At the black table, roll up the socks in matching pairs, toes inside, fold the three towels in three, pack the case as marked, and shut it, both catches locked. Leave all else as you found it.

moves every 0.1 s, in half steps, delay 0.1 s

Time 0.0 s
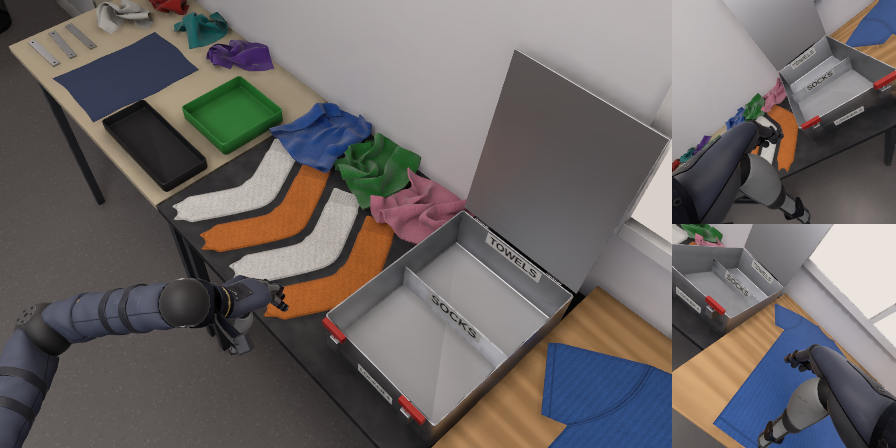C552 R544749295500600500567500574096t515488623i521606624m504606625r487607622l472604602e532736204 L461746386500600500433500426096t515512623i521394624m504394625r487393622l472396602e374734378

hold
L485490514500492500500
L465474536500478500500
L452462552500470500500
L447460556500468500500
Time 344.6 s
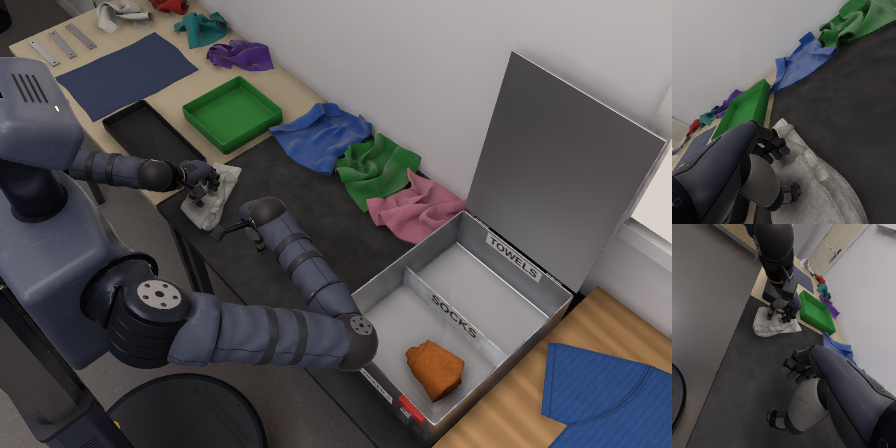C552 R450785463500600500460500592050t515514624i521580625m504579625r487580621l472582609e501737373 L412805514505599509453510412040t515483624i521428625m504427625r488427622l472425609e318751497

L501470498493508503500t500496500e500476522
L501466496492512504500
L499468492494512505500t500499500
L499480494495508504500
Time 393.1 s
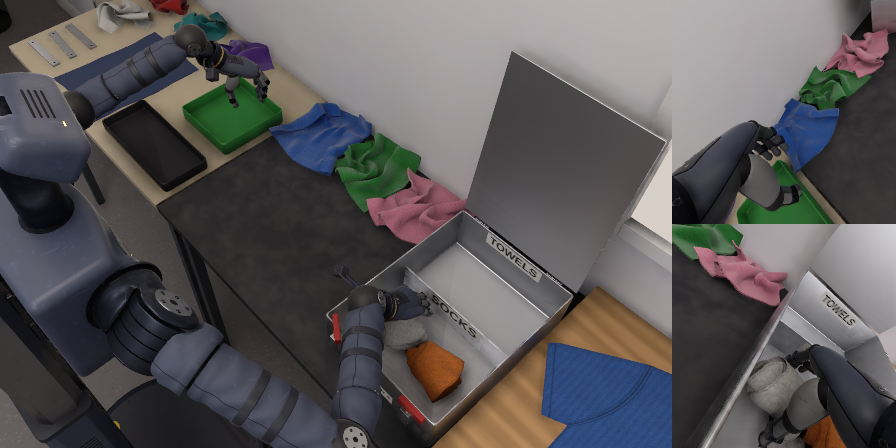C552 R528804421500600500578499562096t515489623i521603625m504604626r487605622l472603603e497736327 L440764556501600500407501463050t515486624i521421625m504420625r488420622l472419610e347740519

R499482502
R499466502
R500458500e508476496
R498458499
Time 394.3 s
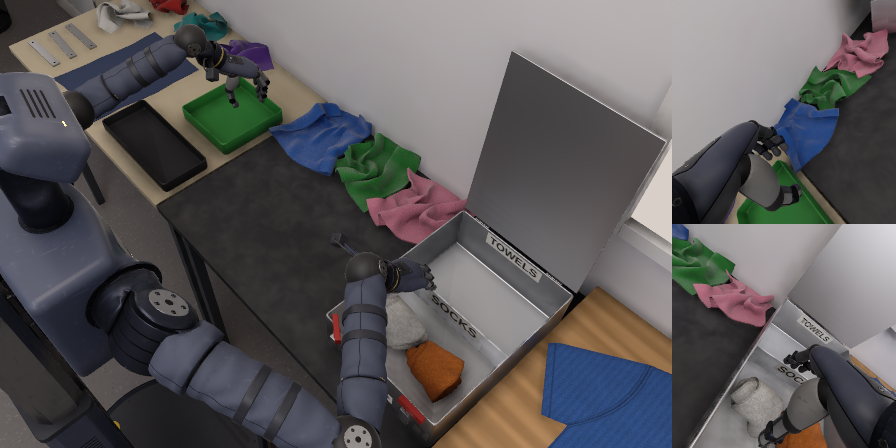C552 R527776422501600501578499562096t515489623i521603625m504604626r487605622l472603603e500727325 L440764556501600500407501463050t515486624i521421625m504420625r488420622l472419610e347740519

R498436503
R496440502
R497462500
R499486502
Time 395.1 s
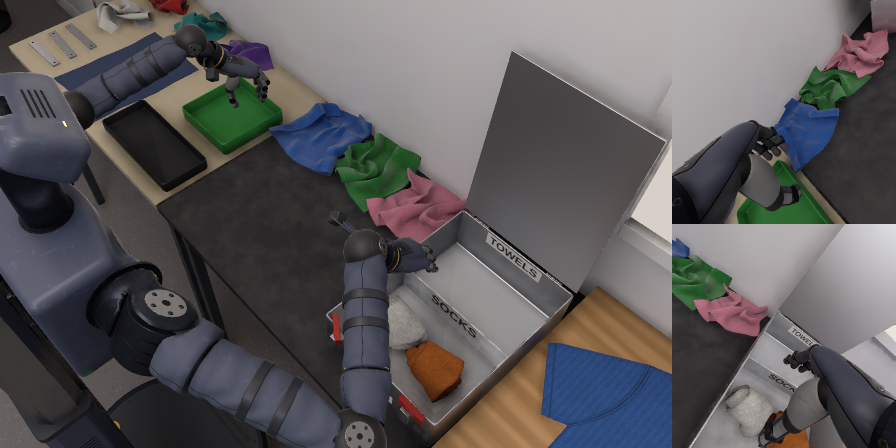C552 R526763423500600500578499562096t515490624i521603625m504604626r487604622l472603603e502723327 L441764556501600500407501463050t515486624i521421625m504421625r488420622l472419610e347740519

R486500590499490502500m500489500r500488500l500491504 L579508450499508502500t500498500m500503500
R487502589500490500500t500510500i500493499m500489500r500488500l500493503 L578508452502508501500t500495500m500502500
R485502585500490500500t500510500i500491500m500488500r500488500l501491503 L576506450502508501500t500501500
R485500582501490498500t500512500i500489500m500488500r500488500l501489502 L574502449500508500500
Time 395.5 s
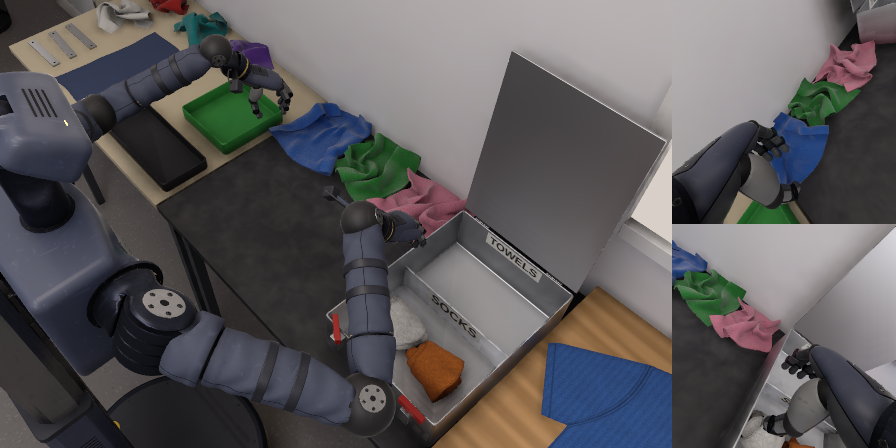C552 R523763442500600500573500568070t515506625i521591626m504590626r488589622l472593608e506729343 L457766546499600500405500469043t515481624i521423626m504423625r488422622l472421610e359742518

R494510571500492500500i500490500m500489500r500495500l500492501 L569510450500506500500
R504524561500494500500t500502500i500496500m500495500r500495500l500496500 L565520452500506500500
R508530555501494498500t500502500i500496500m500497500l500496500 L564524454500506500500
R508528552501494498500t500504499i500497499 L564522454501506498500
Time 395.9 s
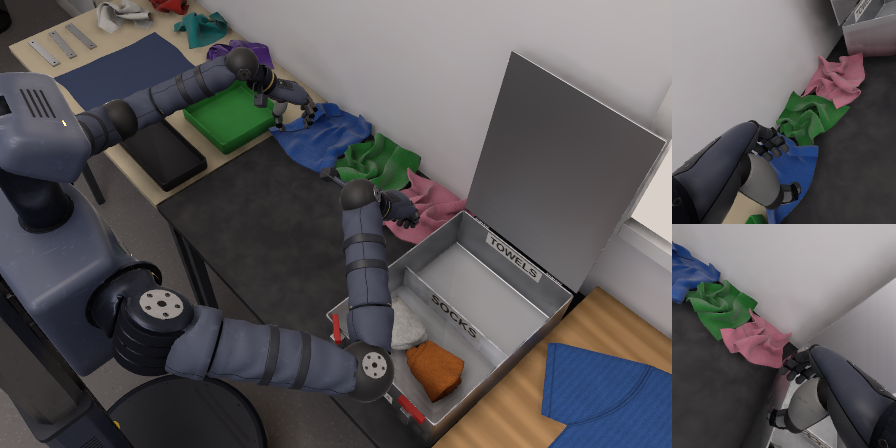C552 R522766457500600500569501572049t515515625i521580626m504578626r488579622l473582609e507733358 L472769535499600500404499473045t515483624i521423626m504423625r488422622l472421610e373743515

R508528552501494498500t500501500i500498500 L562522453501506498500
R507528553500494500500t500504499i500497499m500498499 L562524453500506500500
R507528553500494500500t500499500i500499500m500499500 L562524456500506500500
R507526549i500501500e493504541 L559522458
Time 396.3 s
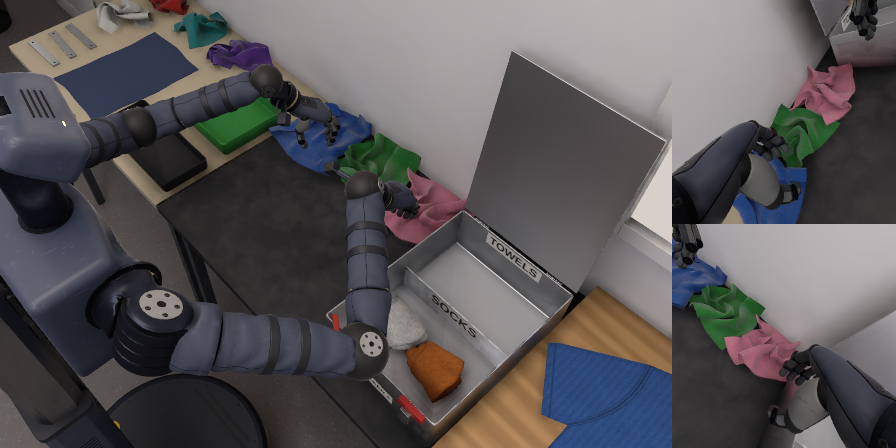C552 R524772468500600499566501575043t515519624i521576625m504576625r488578622l473580609e506735368 L485773526499600500403499478045t515483624i521423626m504423625r488422622l472421610e384744510

R504518529501498498500i500501500 L537512472501502498500
hold
hold
R498498499
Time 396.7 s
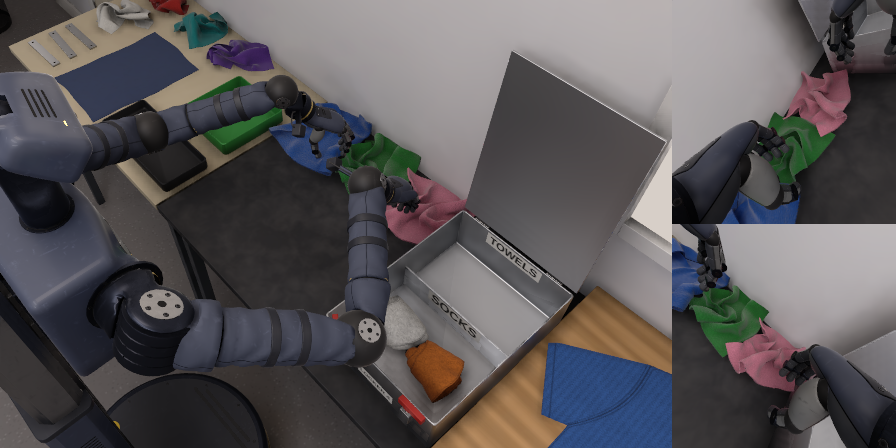C552 R525775473500600500565500576044t515517624i521576625m504577626r488578622l473580609e505736374 L492776521499600500402499479045t515483624i521423626m504423625r488422622l472421610e391744506

hold
hold
hold
R500500500
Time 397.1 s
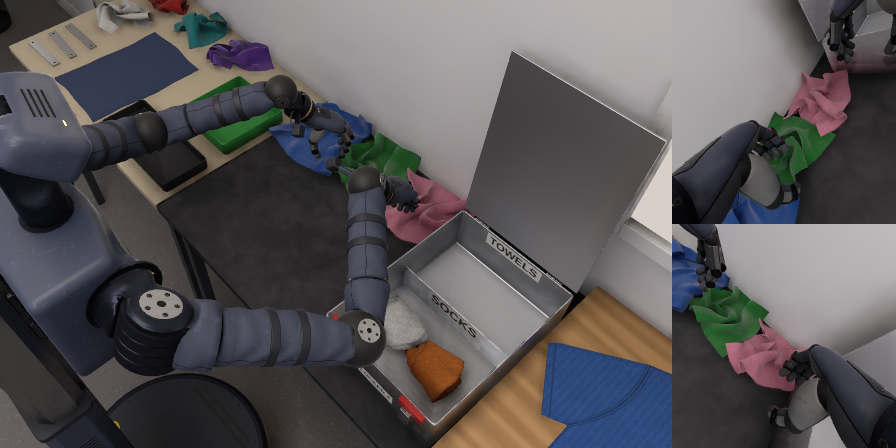C552 R525775473500600500565500576044t515517624i521576625m504577626r488578622l473580609e505736374 L492776521499600500402500479045t515483624i521423626m504423625r488422622l472421610e391744506

hold
R500500500 L500500500
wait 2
R498500499
R495500497 L495500497 B502500500
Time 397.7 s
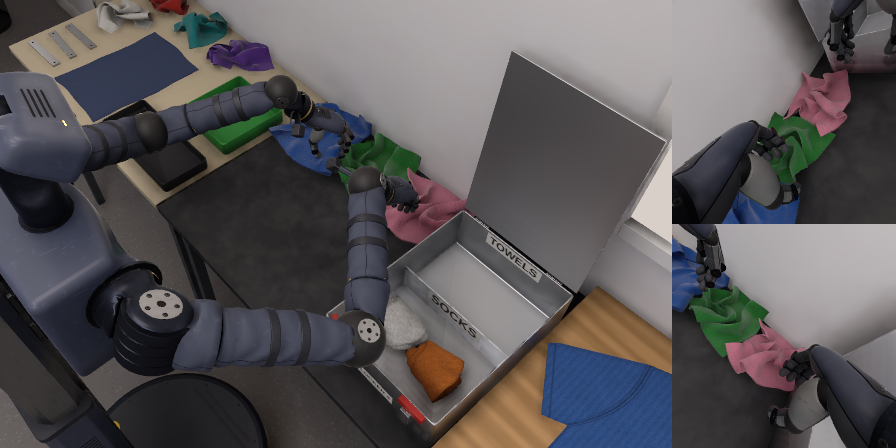C552 R525775473500600500565500576044t515517624i521576625m504577626r488578622l473580609e505736374 L492776521499600500402500479045t515483624i521423626m504423625r488422622l472421610e391744506

R493500493 L493500493 B504500500
R491500492 L491500492 B507500500
R488500489 L488500489 B509500499
R485500487 L485500487 B510500499
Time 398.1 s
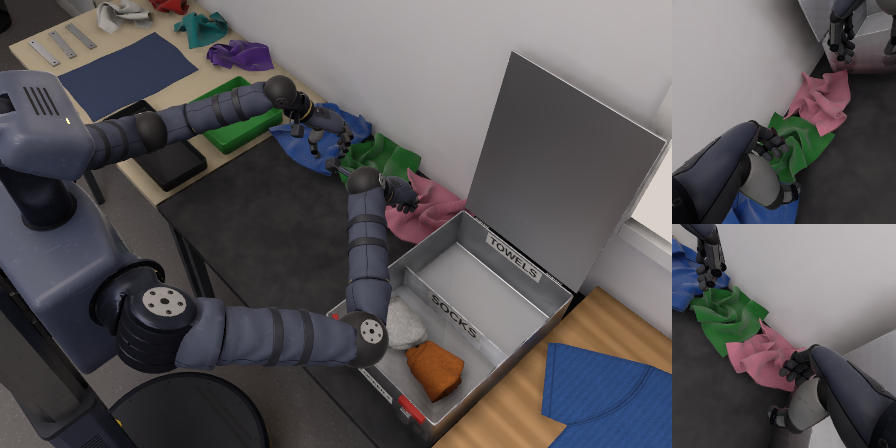C552 R524775473501600500565500576044t515517624i521576625m504577626r488578622l473580609e506736374 L492776521500600500402500479045t515483624i521423626m504423625r488422622l472421610e391745507

R483500483 L483502483 B511500499
R481498482 L479500481 B513500499
R479498481 L478500480 B515500499
R477502481 L477500481 B516500500
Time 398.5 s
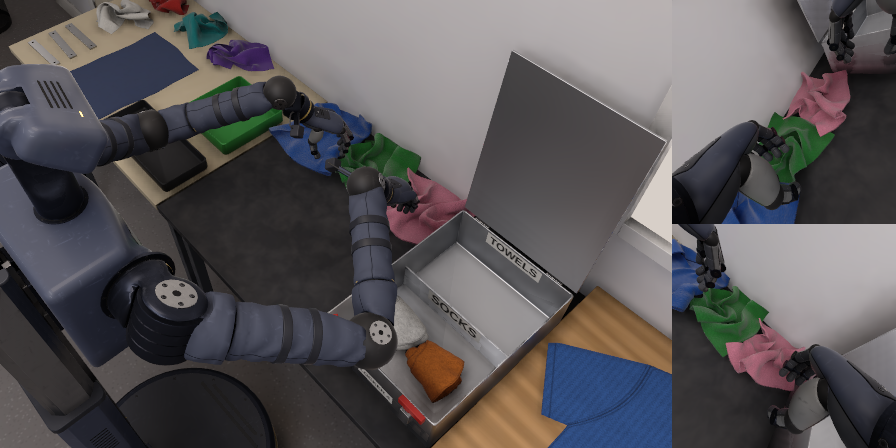C552 R524775473501600500565500576044t515517624i521576625m504577626r488578622l473580609e510737374 L491776521500600501402500479045t515483624i521423626m504423625r488422622l472421610e391747511

R478502480 L477502481 B516500500
R476500478 L478500480 B516500499
R476498476 L477500477e478504507 B516500499
R476500478 L476498478 B516500500
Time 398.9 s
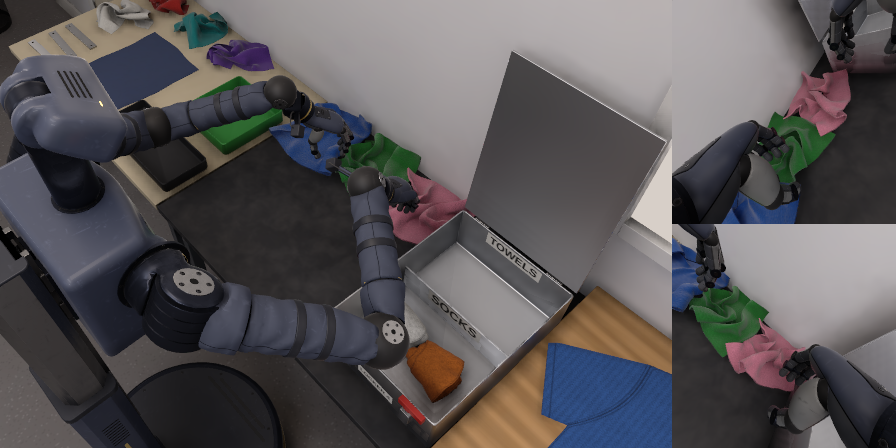C552 R525775473501600500565500576044t515517624i521576625m504577626r488578622l473580609e514738374 L492776521500600501402500479045t515483624i521423626m504423625r488422622l472421610e391750516

R477500481 L477498481 B515500500
R478500482 L478500482 B514500500
R480500484 L481500482 B513500500
R483500483 L483498483 B511500500
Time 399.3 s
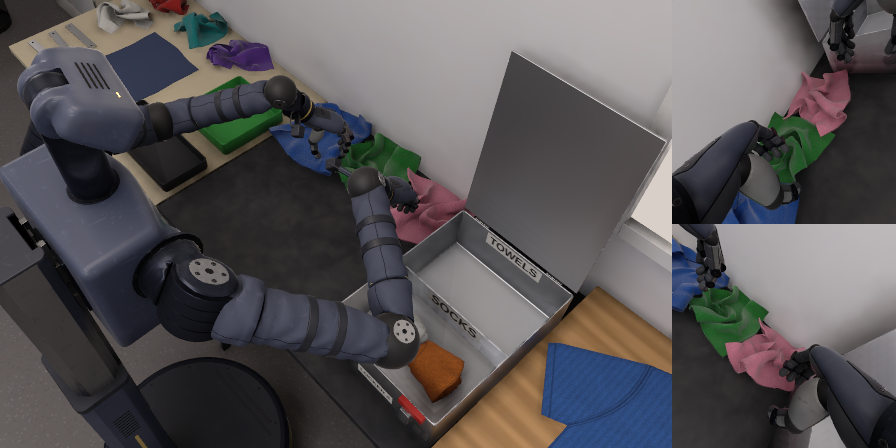C552 R525775473501600500565500576044t515517624i521576625m504577626r488578622l473580609e519739374 L492776521500600500402500479045t515483624i521423626m504423625r488422622l472421610e392751521

R486500485e504494488 L485498487 B509500500
R488498489 L488500489 B508500500
R490498493 L491500492 B506500501
R494500498 L495500497
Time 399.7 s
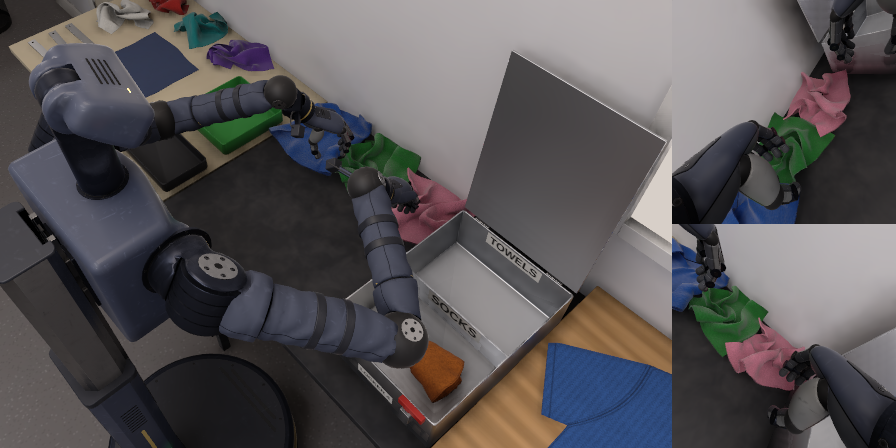C552 R525775473501600500565500576044t515517624i521576625m504577626r488578622l473580609e522738375 L492776521500600500402500479045t515483624i521423626m504423625r488422622l472421610e392752524

L496500499 B501500501
hold
R500500497 L500498497
hold
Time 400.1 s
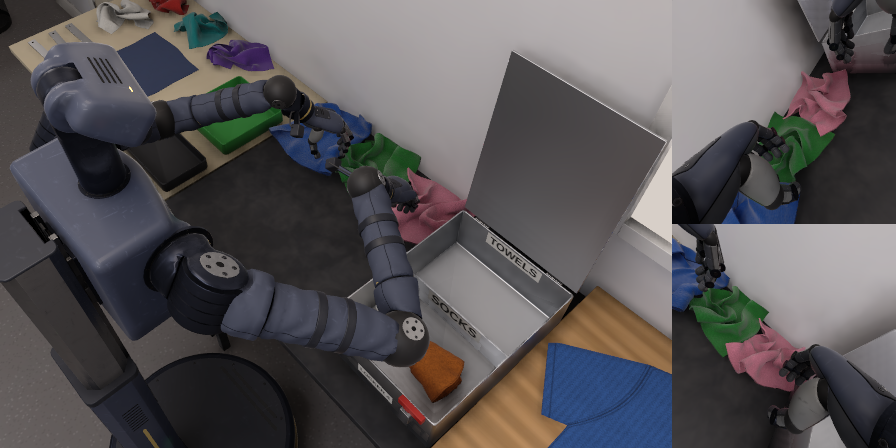C552 R525775473500600500565500576044t515517624i521576625m504577626r488578622l473580609e523738375 L491776521500600500402500479045t515483624i521423626m504423625r488422622l472421610e392752525

hold
hold
L504502498500502500500t500499500i500501500m500501500r500501500l501499500
L524516490499510502500t500497500i500502500r500502500l501501500
L548532480500518503500t500493499i500504499m500502499
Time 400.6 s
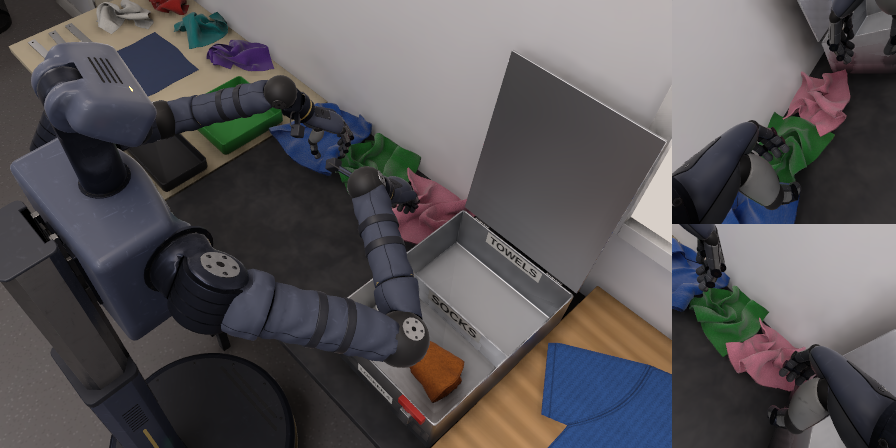C552 R525775473500600500565500576044t515517624i521576625m504577626r488578622l473580609e523738375 L492776521499600500402500480045t515483624i521424626m504423625r488422622l472420610e393752525

L562540475500522503500t499500500i499500500m500501500
L563540473500522503500t500502500i500499500
L562540475500522503500
L560540473500522503500
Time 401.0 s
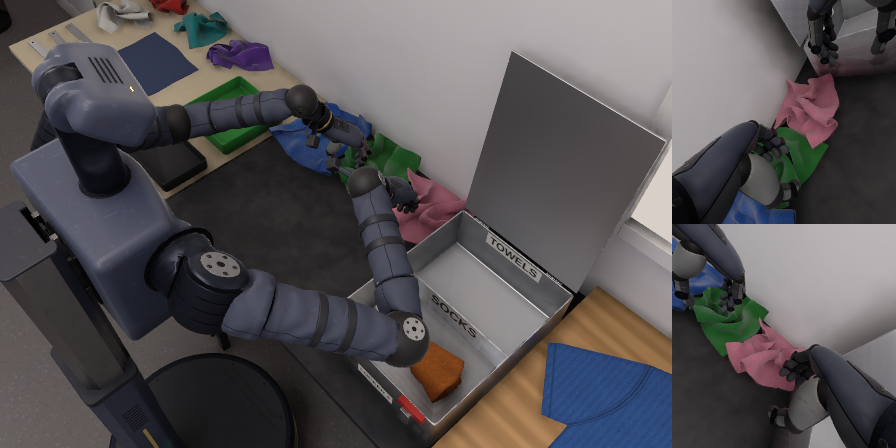C552 R525776473500600500565500576044t515517624i521576625m504577626r488578622l473580609e523738375 L503784516497600500400497494041t515481624i521425625m504424625r488424622l473421610e403752521

L560538473499522502500
L562540475499524502500
L562540475500524503500
L556538476500520503500
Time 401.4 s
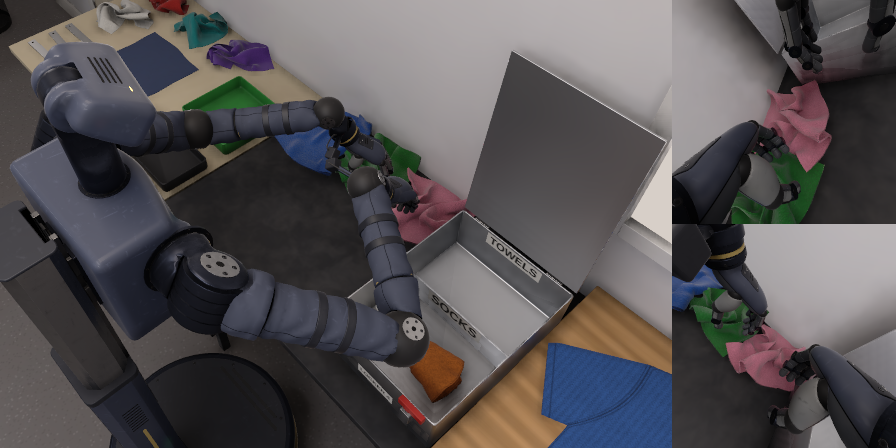C552 R525775473501600500565500576044t515517624i521576625m504577626r488578622l473580609e523738375 L516792511494600500401494511042t515482624i521425625m504424625r488424622l473421610e416750514

L535534485500512500500
L512530496
L499528502
L497528500
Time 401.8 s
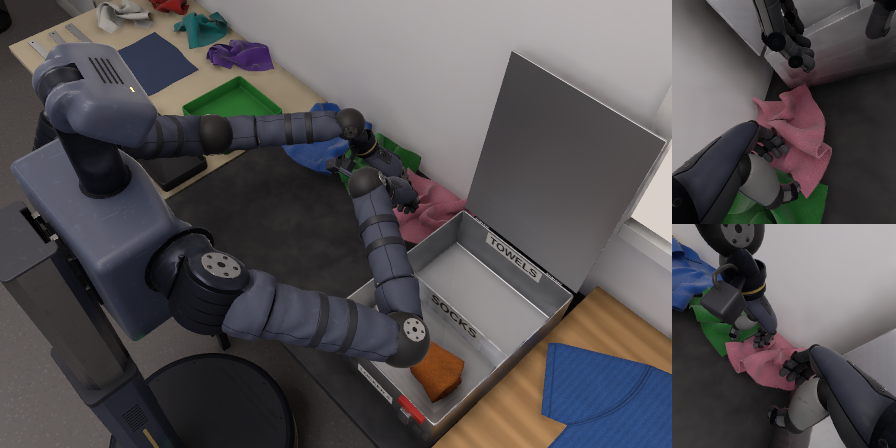C552 R525776473500600500565500576044t515517624i521576625m504577626r488578622l473580609e523738375 L524800508493600501403493521042t515482624i521425625m504424625r488424622l473421610e426747506

L498530499
L501530498
L500530500
L499526502e505498496
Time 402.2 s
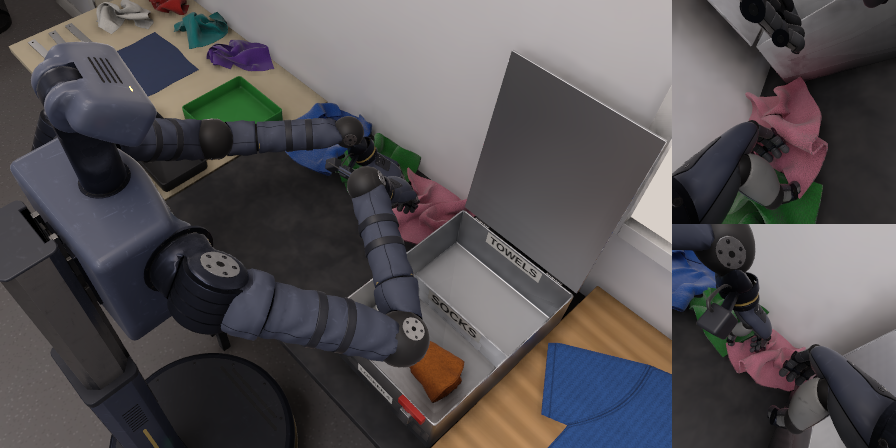C552 R525776473500600500565500576044t515517624i521576625m504577626r488578622l473580609e523738375 L524806508493600501402493521042t515482624i521425625m504424625r488424622l473421610e426748504

L500516500e504496501
hold
Li500499500
hold
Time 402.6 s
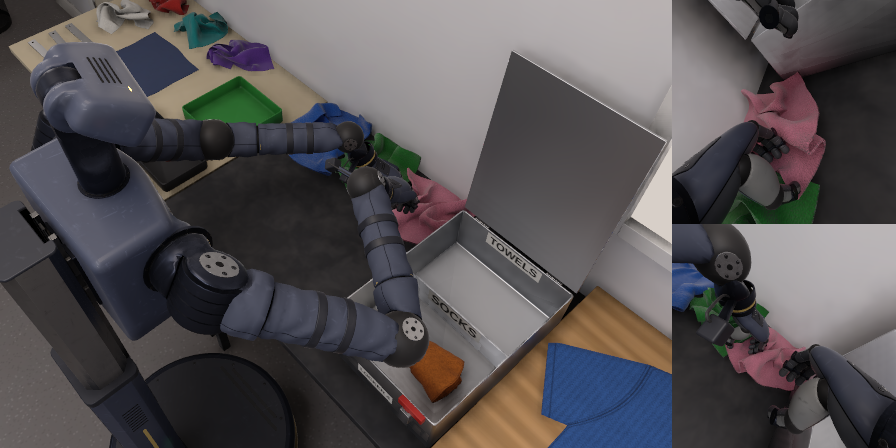C552 R524775473500600500565500576044t515517624i521576625m504577626r488578622l473580609e523738375 L524809508494600501402494521042t515482624i521426625m504425625r488424622l473421610e427748504

Li500498500m500498500
L497506500t500496500i500502500m500503500r500504500l500502500
L494506501t500495500i500503500m500504500r500505500l500503500
L493504503r500505500
L491504503502500504500t500496500i500504500m500504500r500505500l500503500
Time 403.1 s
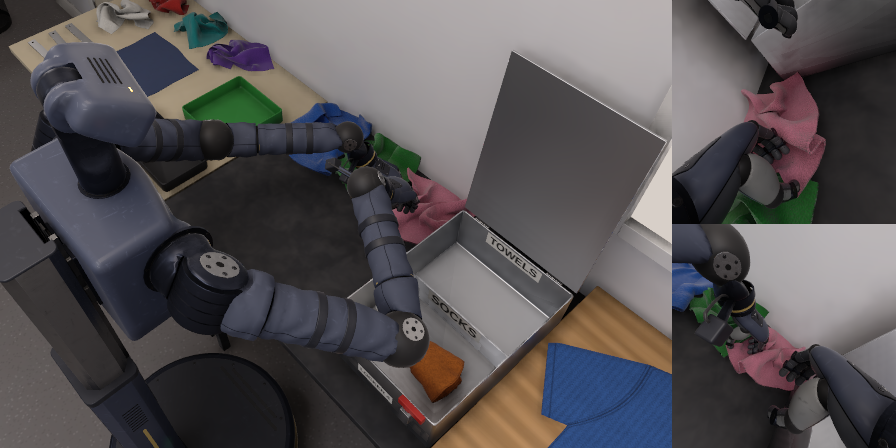C552 R525775473500600500565500576044t515517624i521576625m504577626r488578622l473580609e523738375 L524809508494600501402494521036t515479624i521427625m504428625r488428622l473424610e427748504

L491506503501500506500t500496500m500504500r500505500l500503500
L492506501501500506500t500496500i500503500r500505500l500503500
L492506501501500506500t500497500i500503500m500504500r500505500l500503500
L491506503501500506500t500496500i500503501m500504501r500505500l500504500
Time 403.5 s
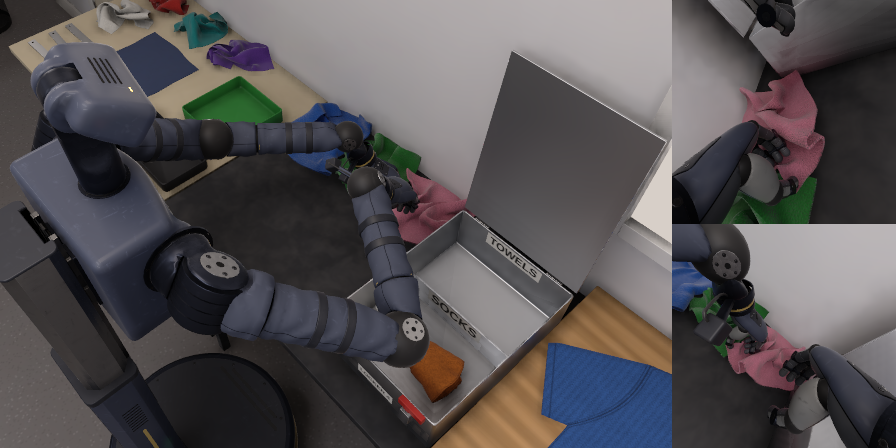C552 R525775473500600500565500576044t515517624i521576625m504577626r488578622l473580609e523738375 L523809508492600502403491521028t515475624i521431625m504432625r488434622l473427610e426748505

L491506503501500506500t500496500i500503501m500504501r500505500l500504500
L491506503501500508500t500496500i500504500m500504500r500505500l500505500
L491506503t500496500i500505500m500505500r500505500l500505500
L491506503501500506500t500497500i500505500m500505500r500505500l500506500
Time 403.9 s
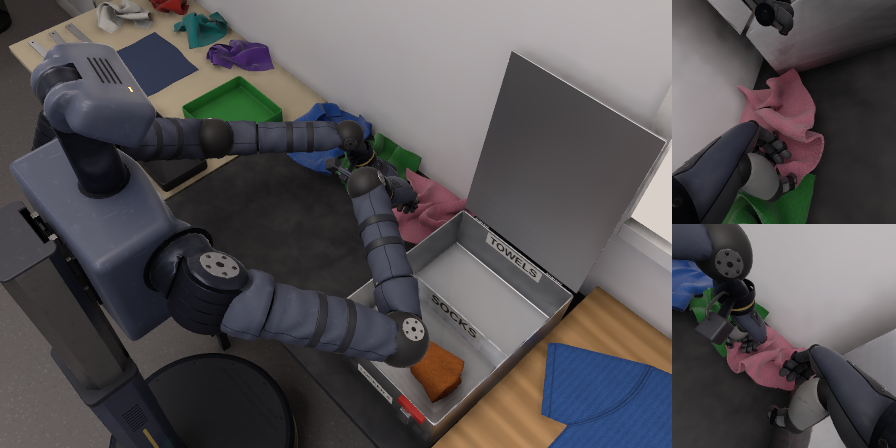C552 R525775473500600500565500576044t515517624i521576625m504577626r488578622l473580609e523738375 L522809508488599503403488521018t515470624i521436625m504438625r488441622l473433610e427748505

L491506503501500506500t500497500i500504500m500505500r500505500l500506500
L491506503t500496500i500505500m500505500r500505500l500506500
L491504503t500496500i500504500m500505500r500505500l500506500
L491504503t500495500i500505500m500505500r500506500l500506499
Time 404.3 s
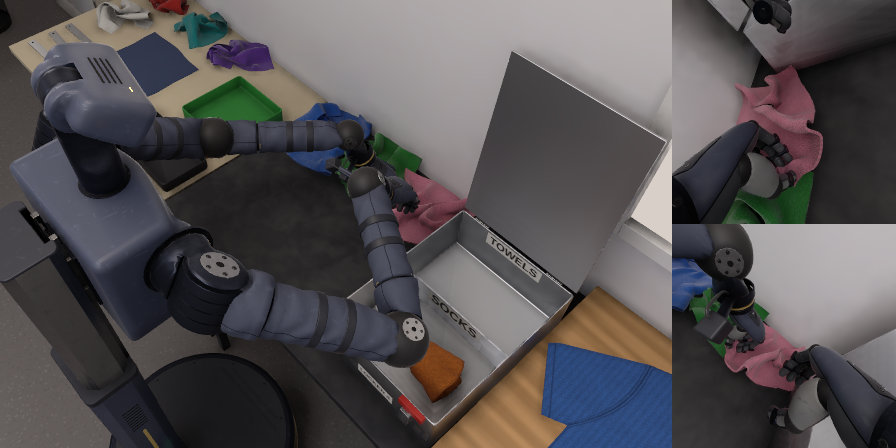C552 R525775473500600500565500576044t515517624i521576625m504577626r488578622l473580609e523738375 L520809508486599503403486521009t515467624i521442625m504443626r488447622l472440610e427747505

L492504504t499494500i500505500m500506500r500506500l500506499
Lt499493499i500505500m500507499l500506500
Lt499497499i500506500m500508499l500505500
Li500507499m500502499r500501499l500504500
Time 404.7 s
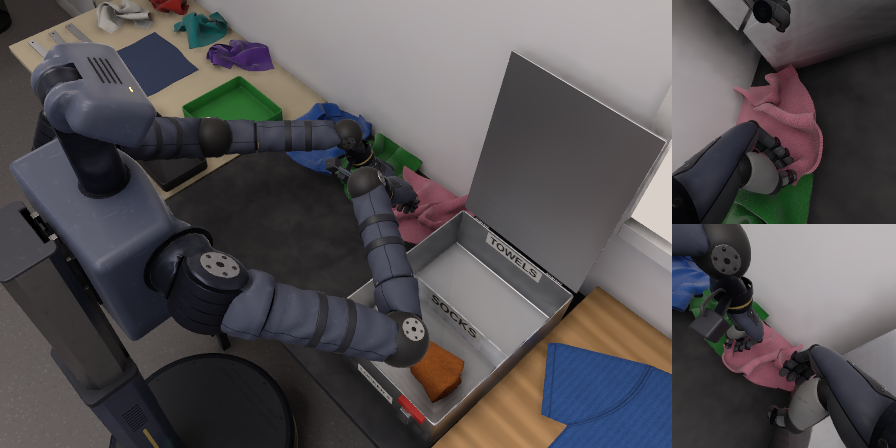C552 R525775473500600500565500576044t515517624i521576625m504577626r488578622l473580609e523738375 L520809509486599503403485521005t516466626i521446626m504447627r487452622l472448609e426748506

Lt499494499i500505499m501504498
Lt500481495i499507497m501506497
Lt502470488i499512494m501509495
Lt503462483i498518492m501512494
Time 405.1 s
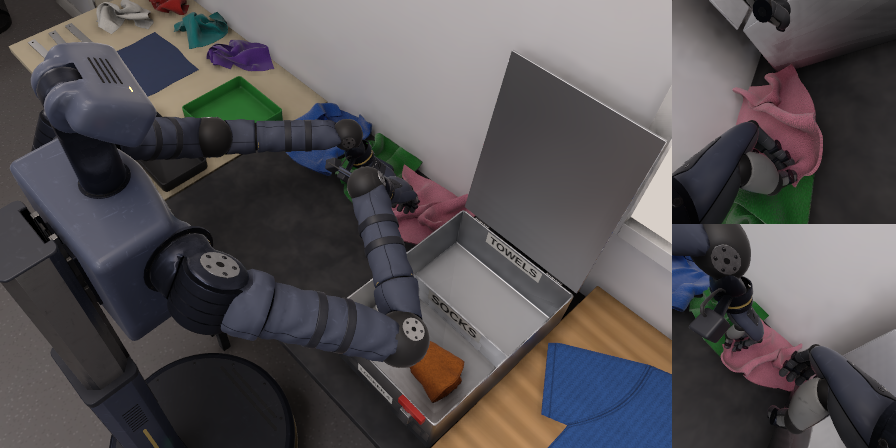C552 R525775473500600500565500576044t515517624i521576625m504577626r488578622l473580609e523738375 L519809509486599503403485521003t516466626i521448626m504448627r487453622l472451609e426748506

hold
Lt502465484i497518492
L497504500
L494496501
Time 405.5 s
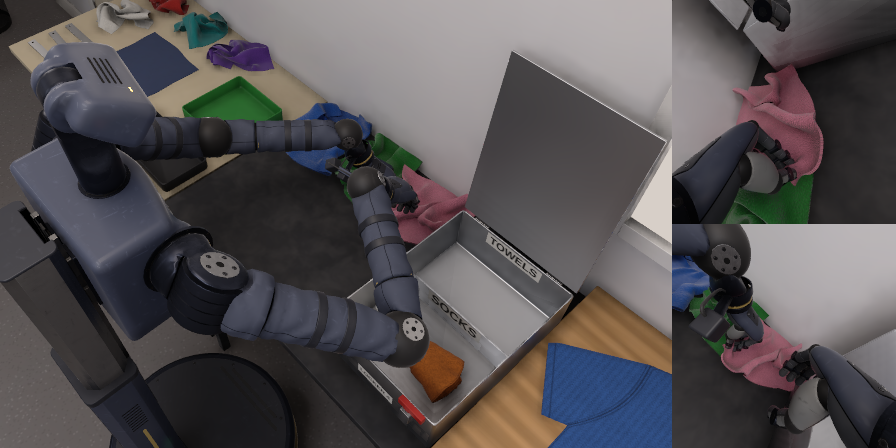C552 R525775473500600500565500576044t515517624i521576625m504577626r488578622l473580609e523738375 L519809509485599503403485521001t517464625i521448626m505448627r487453622l472451609e426748506

L494488501500500500500i499519491
L494482501500500497500
L494478501
L493478500500500497500
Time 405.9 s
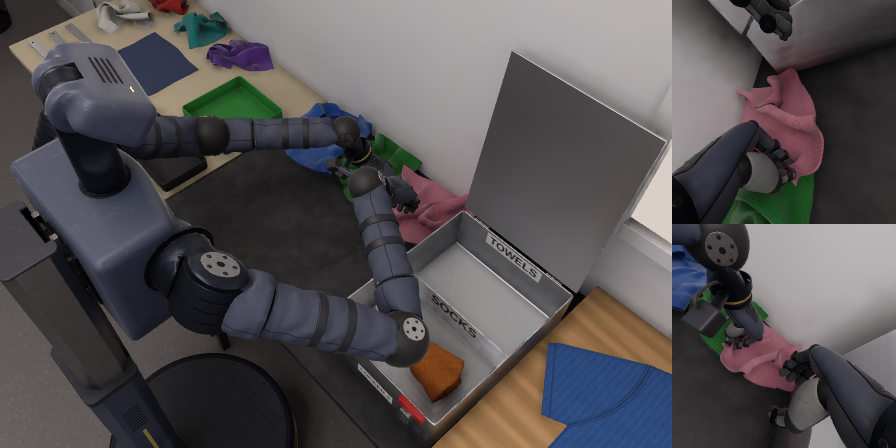C552 R525776473500600500565500576044t515517624i521576625m504577626r488578622l473580609e523738375 L518806509487599503403486521001t516463625i519447626m505448627r487453622l472451609e424748507

L494478501498500496500
L494480501498498496500
L496480499500500497500
hold
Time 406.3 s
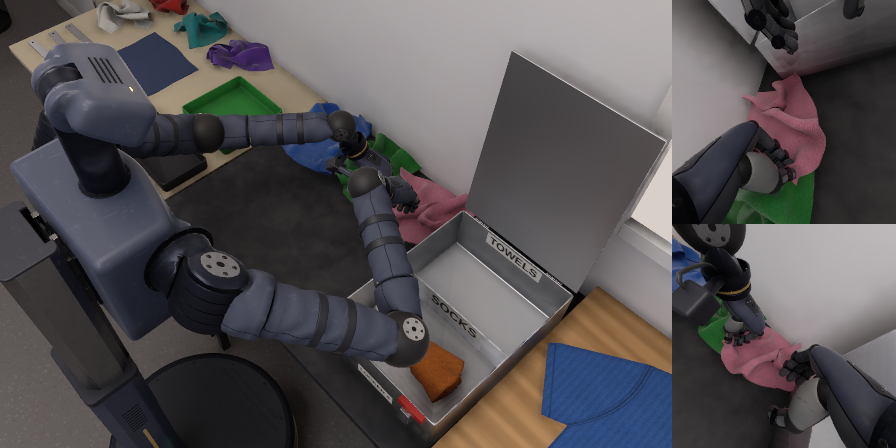C552 R525776473500600500565500576044t515517624i521576625m504577626r488578622l473580609e523738375 L517802509489599502403489521001t516463625i519447626m505448627r487453622l472451609e421749510

hold
hold
L500498500
hold
hold
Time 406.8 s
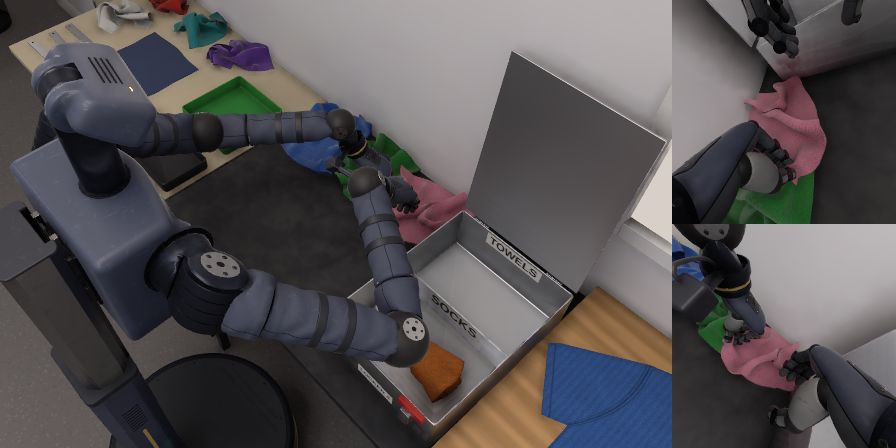C552 R525776473500600500565500576044t515517624i521576625m504577626r488578622l473580609e523738375 L517801509489599502403489521001t516463625i519447626m505448627r487453622l472451609e420749511

hold
L476494496500502497500
L454486490497504493500
L442482489499506492500
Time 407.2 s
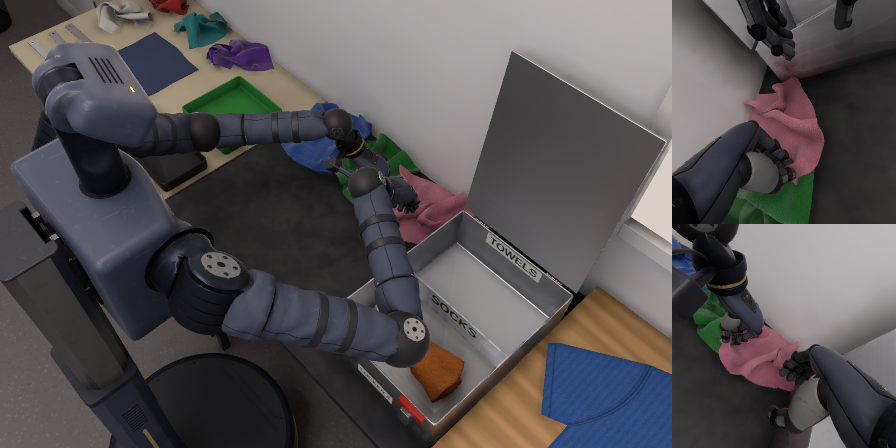C552 R525776473500600500565500576044t515517624i521576625m504577626r488578622l473580609e523738375 L514800508491600502403490522001t516463625i519447626m505448627r487453622l472451609e418750512

L443480487497508493500
L443482487496508495500
L446482487496508495500
L446482487497506493500e441506525
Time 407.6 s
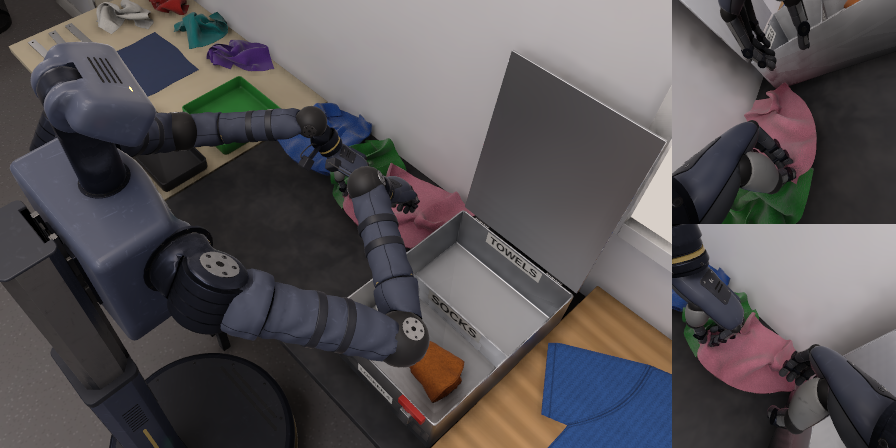C552 R525776473500600500565500576044t515517624i521576625m504577626r488578622l473580609e523738375 L502796505497600501404496528001t516463625i519447626m505448627r487453622l472451609e404755518

L444484490499506494500
L443492502500508497500
L445500513498510499500
L447504519499510502500
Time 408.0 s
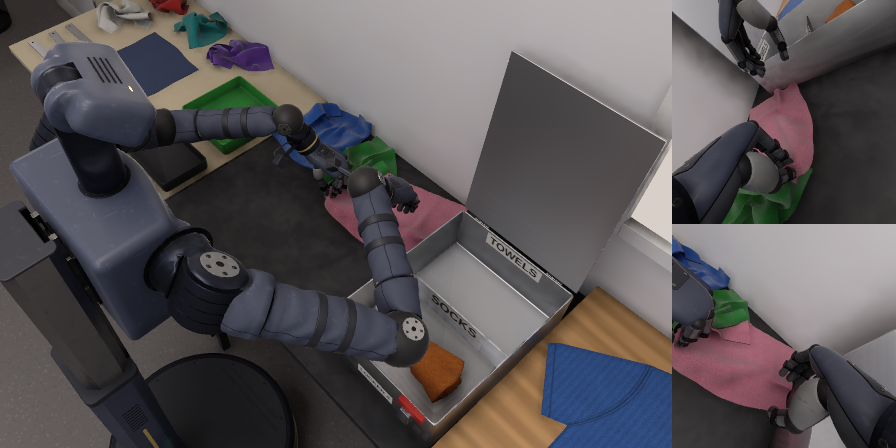C552 R525775473500600500565500576044t515517624i521576625m504577626r488578622l473580609e523738375 L491793504500600501406500533001t516463625i519447626m505448627r487453622l472451609e392756522

L446506521499510502500
L445504520499510502500
L444506522500510500500
L444504522500508500500
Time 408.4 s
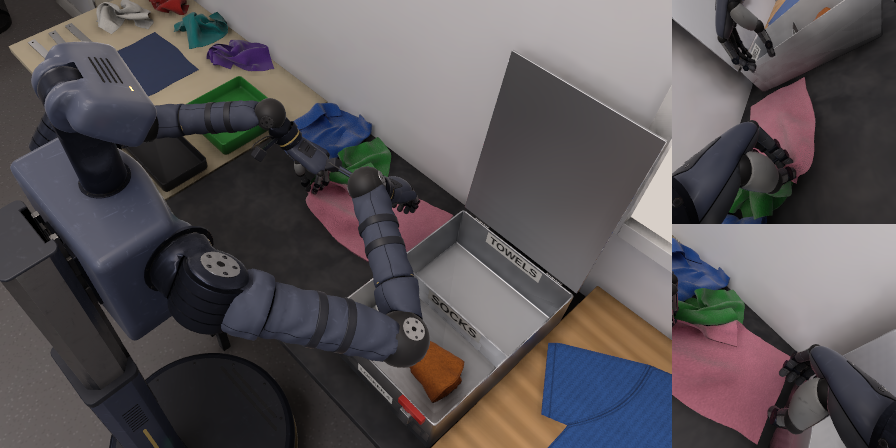C552 R525776473500600500565500576044t515517624i521576625m504577626r488578622l473580609e523738375 L479794508500600500408500540001t517463625i519447626m505448627r487453622l472451609e381755526

L445504520499508502500
L446504518499510502500
L450506519500510500500
L469504513
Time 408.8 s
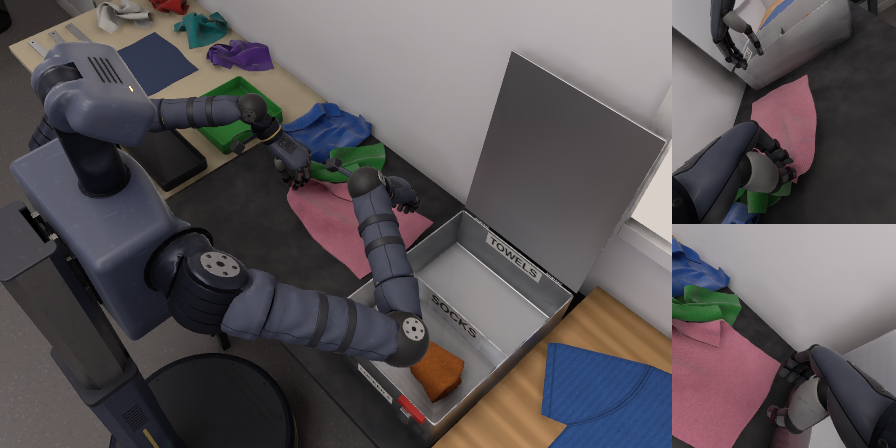C552 R525776473500600500565500576044t515517624i521576625m504577626r488578622l473580609e523738375 L467795513500600500411500546001t517463625i519447626m505448627r487453622l472451609e370753528

L489500505
hold
L500500500
hold
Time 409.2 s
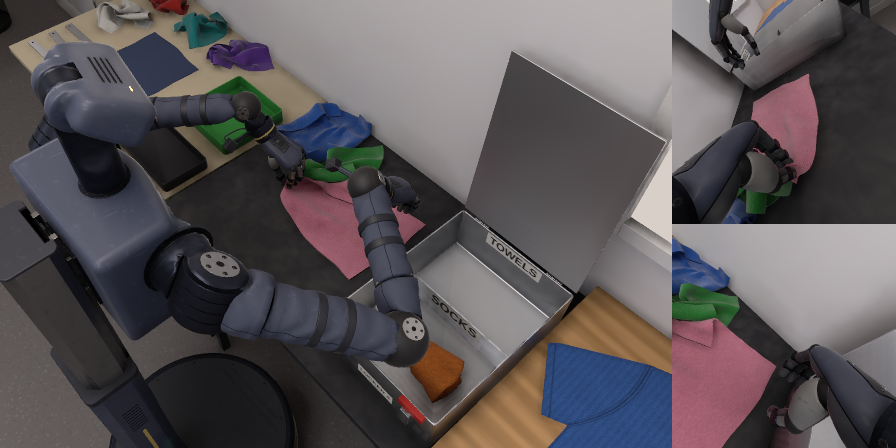C552 R525776473500600500565500576044t515517624i521576625m504577626r488578622l473580609e523738375 L465795514500600500412500547001t517463625i519447626m505448627r487453622l472451609e366752528

hold
hold
R489506495500486500500t500501500m500499500r500499500l500499500
R477512491500472500500i500499500
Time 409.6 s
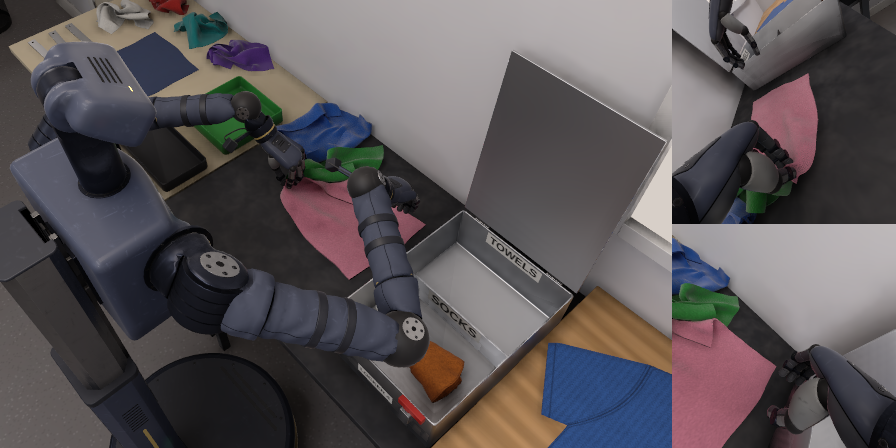C552 R524776473500600500564500577044t515517624i521576625m504576626r488578622l473579609e523738375 L465796514500600500412500547001t517463625i519447626m505448627r487453622l472451609e366752528

R472514488500466500500r500499500
R472512488500464500500
R472514488500464500500
R471514489502466501500
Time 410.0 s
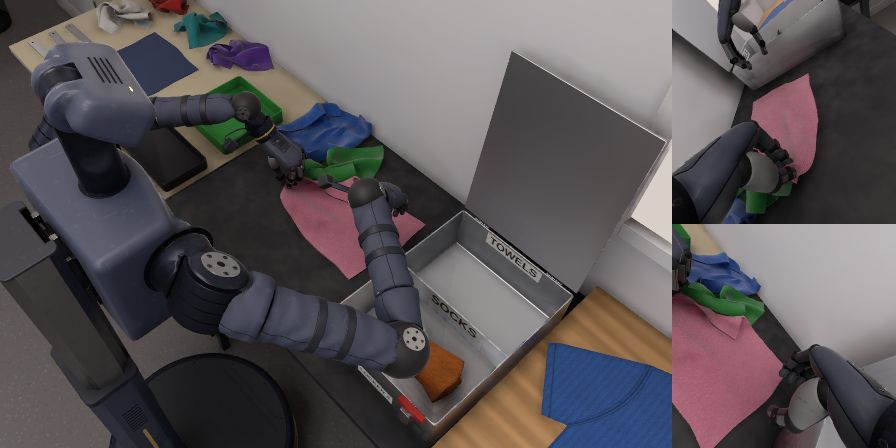C552 R519778471501600500542500591043t515518624i521576625m504576625r488577622l473579609e523738370 L465795514500600500412500547001t517463625i519447626m505448627r487453622l472451609e366752528

R474514489502466501500
R474514489500464500500
R472514488499464502500
R472514488499466502500
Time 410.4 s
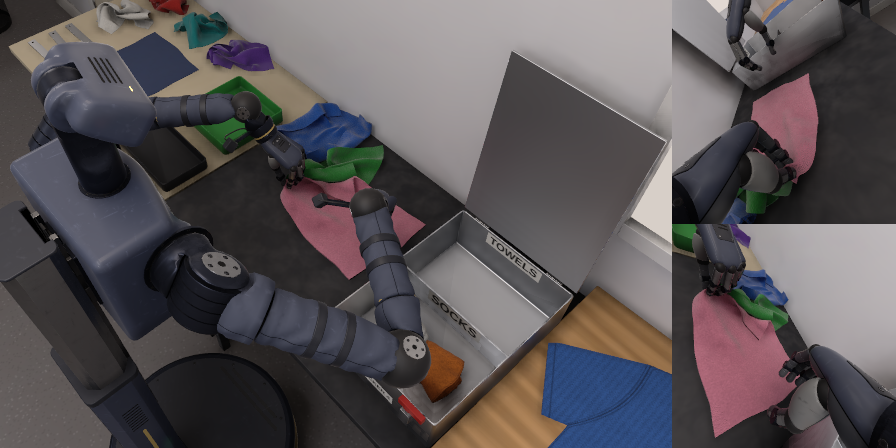C552 R513782468501600500517500598043t515518624i521576625m504576625r488577622l473579609e523737365 L465795514500600500412500547001t517463625i519447626m505448627r487453622l472451609e366752528

R475520490500468500500
R477526491500468500500
R478528490500468500500
R478528490500468500500
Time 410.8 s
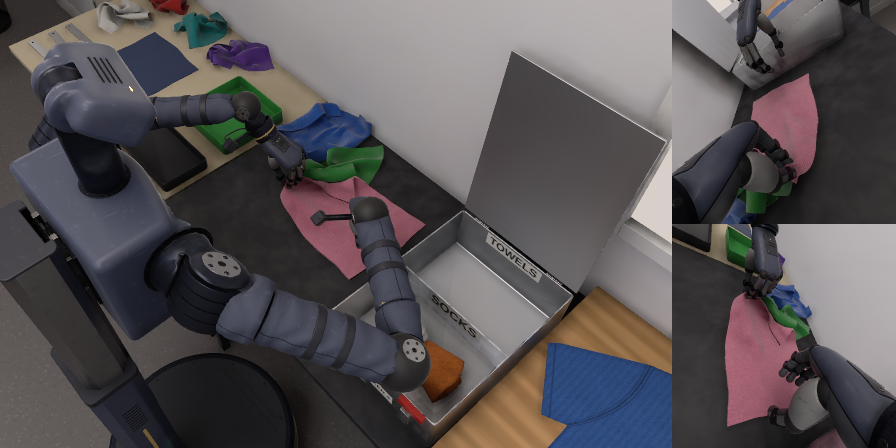C552 R507786466501600500493500600043t515518624i521576625m504576625r488577622l473579609e522737363 L465795514500600500412500547001t517463625i519447626m505448627r487453622l472451609e366752528

R476530488500470503500
R478530490500470503500
R478528490500468500500
R477526491500470500500e501500506
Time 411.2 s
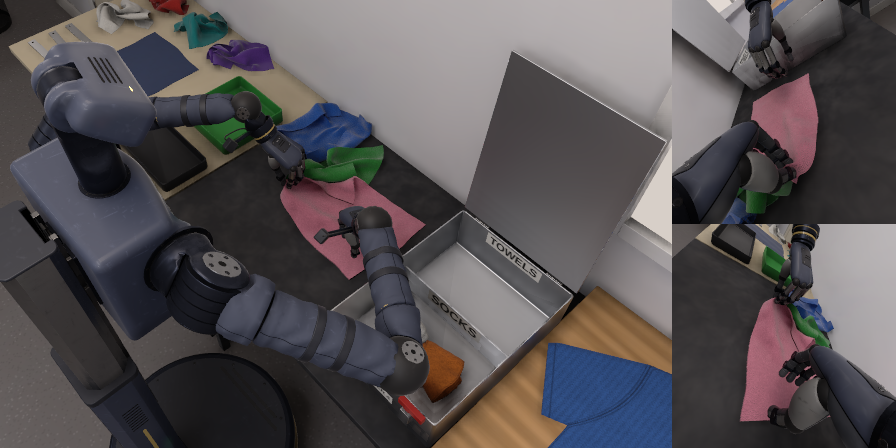C552 R503793464500600500470500596043t515518624i521576625m504576625r488577622l473579609e522737363 L465795514500600500412500547001t517463625i519447626m505448627r487453622l472451609e366752528

R487518494500482500500
hold
hold
R500498500500500500500
R500504500500498500500 L503500500
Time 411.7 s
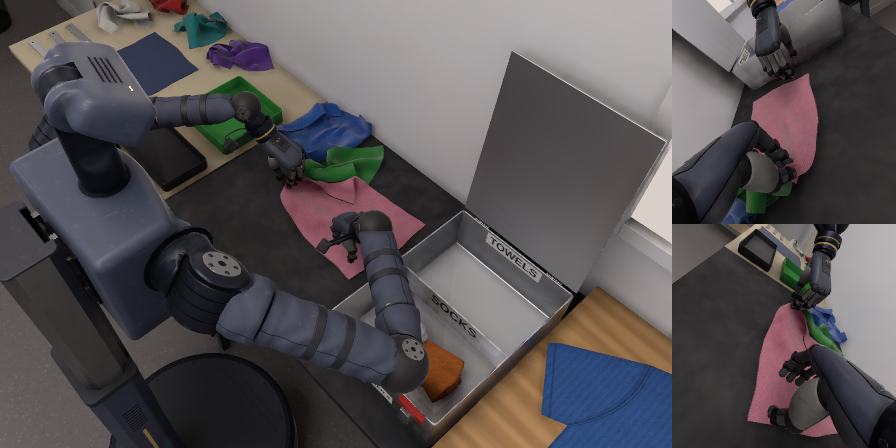C552 R500796463500600500460500592043t515518624i521576625m504576625r488577622l473579609e522738363 L465796514500600500412500547001t517463625i519447626m505448627r487453622l472451609e366752528

R502528501500488500500 L521504508500496500500
R502552501500480500500 L541506519500492500500
R503548502500484500500 L551508521500492500500
R502534501 L553508522500492500500
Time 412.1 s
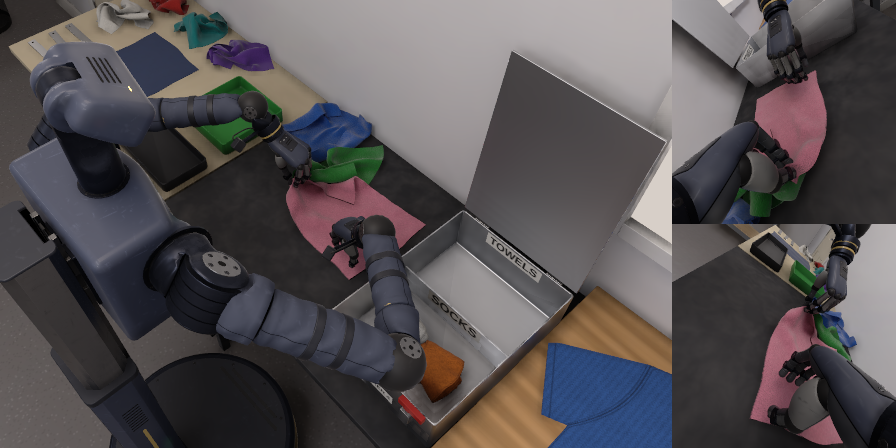C552 R501803463500600500451500587043t515518624i521576625m504576625r488577622l473579609e521740365 L470796516500600500410500544001t517463625i519447626m505448627r487453622l472451609e370753528

R500524500 L551508521500490500500
R497522500 L550506523501490498500
R498522499 L550508520501490498500
R500522500 L547508520500490500500
